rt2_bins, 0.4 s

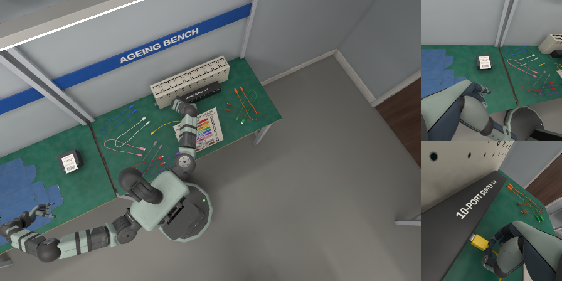R 416 -587 834, 27 3 -96, -51 -85 -17, 0, tips 13 30 91, 16 43 92, 5 38 53, -8 37 47. L 449 419 1146, -54 -60 -59, -81 18 55, 60, tips 12 11 103, 13 -88 104, 5 -37 62, -8 -34 55. Base. Camera -178 -81 2523, 18 -24 -95, -75 -66 2

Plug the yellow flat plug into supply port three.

0 139 126 129 128 128 128 255 128 130 127 129 126 126 128 128 128 128 128 128 128 128 128 128 128 128 65 128 128 128 128 128 128 128 128 128 128 128 128 128 128 128
